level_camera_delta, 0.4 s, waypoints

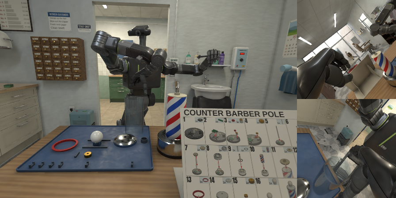R -59 128 811, -19 98 7, -59 -17 79, 96, tips 14 -28 114, 21 121 114, 4 122 116, -12 122 112, -29 118 91. L 388 -29 938, -24 71 -66, 36 70 62, 16, tips 15 -31 124, 21 -62 125, 4 -62 126, -12 -62 122, -28 -65 109. Base. Camera 397, 0 22 98, 100 -2 0

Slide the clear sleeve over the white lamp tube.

R481507516501479502500t501500500m500499500r500500500l500501500 L500500501500500500500i500499500m500500500r500500500l500500500 B500500500
